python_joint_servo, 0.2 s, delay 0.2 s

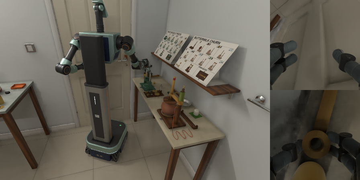R joints 32 8 55 -8 -67 129, 655 -373 36, 33 -27 -91, -64 -77 -1, 30, tips 0 -23 144, 12 24 146, -12 24 146. L joints -51 10 136 6 -63 -87, 242 249 50, 37 -4 -93, 9 100 -1, 54, tips 0 36 146, 12 -35 146, -12 -35 147. Torso joints 759. Base. Camera -1094 -629 758, 85 22 -48, 27 -96 3
right.servo_j([0.562, 0.137, 0.952, -0.148, -1.164, 2.248])
right.gripper.move(0.030)
right.move_thumb(0.000, -0.023, 0.144)
right.move_index(0.012, 0.024, 0.146)
right.move_middle(-0.012, 0.024, 0.146)
left.servo_j([-0.886, 0.179, 2.374, 0.103, -1.098, -1.526])
left.gripper.move(0.054)
left.move_thumb(0.000, 0.036, 0.146)
left.move_index(0.012, -0.035, 0.146)
left.move_middle(-0.012, -0.035, 0.147)
torso.move(0.759)
base.move(0.000, 0.000, 0.000)

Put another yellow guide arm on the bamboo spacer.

right.servo_j([0.462, 0.217, 1.286, 0.002, -1.349, 2.023])
right.gripper.move(0.016)
right.move_thumb(0.000, 0.000, 0.134)
right.move_index(0.012, 0.003, 0.139)
right.move_middle(-0.012, 0.003, 0.139)
left.servo_j([-0.887, 0.178, 2.374, 0.103, -1.097, -1.527])
